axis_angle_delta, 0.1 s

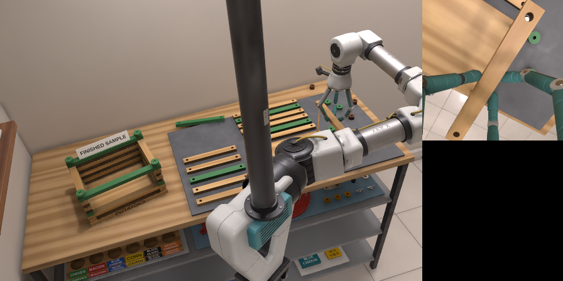R 169 -644 180, 3 -1 -100, -52 -86 -1, 28, tips 0 -24 199, 16 10 199, -16 10 199. Base. Camera -364 437 1144, 56 -50 -66, -73 -68 -11

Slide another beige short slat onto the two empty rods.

position: 0.0 0.0 -1.1; rotation: -0.48 -0.62 0.62 0.1; gripper: 1.3; thumb: 0.0 0.4 -0.1; index: 0.0 -0.2 0.0; middle: 0.1 -0.3 0.0
base: 0.0 0.0 0.0
